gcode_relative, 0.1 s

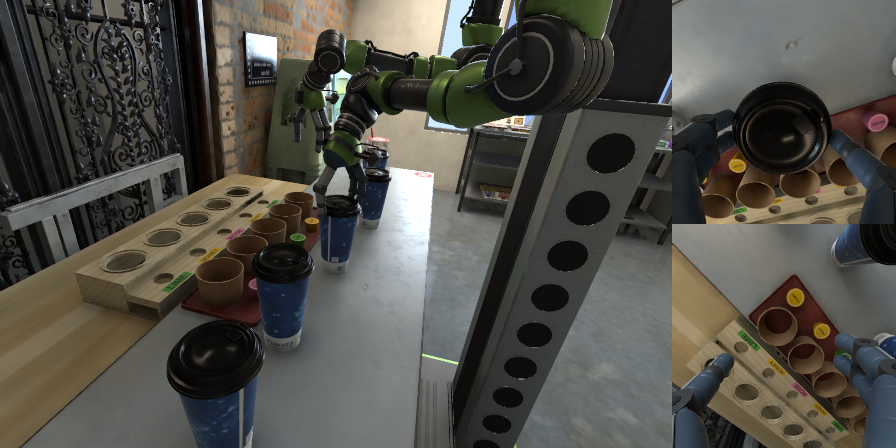R 466 -158 227, 0 0 -100, -81 59 0, 98, tips 0 -59 146, 12 57 147, -12 56 147. L 314 86 160, 0 0 -100, 44 90 0, 88, tips 0 52 144, 12 -54 146, -12 -54 146. Base. Camera 166 746 438, 20 -88 -43, -96 -26 7

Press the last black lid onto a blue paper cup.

T1 G91 G1 X0.0 Y0.0 Z0.0 A0.0 B0.0 C0.0 S97.8
T2 G91 G1 X0.0 Y0.0 Z0.0 A0.0 B0.0 C0.0 S75.8
T2 M100 (thumb) 0.0 11.1 -1.0
T2 M100 (index) 0.0 -9.2 -1.0
T2 M100 (middle) 0.0 -9.2 -0.9
